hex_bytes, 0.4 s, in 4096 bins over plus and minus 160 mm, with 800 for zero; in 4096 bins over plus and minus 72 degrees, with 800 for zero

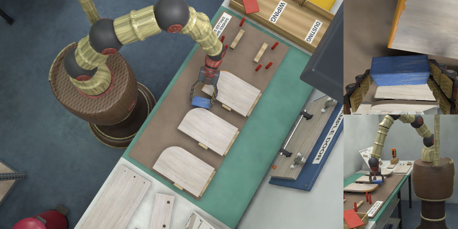R 145 1351 324, -16 77 -62, 97 0 -25, 89. Base. Camera 1417, 0 98 18, 100 0 0

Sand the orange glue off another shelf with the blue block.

8468C47D18587FC8676D9800800800
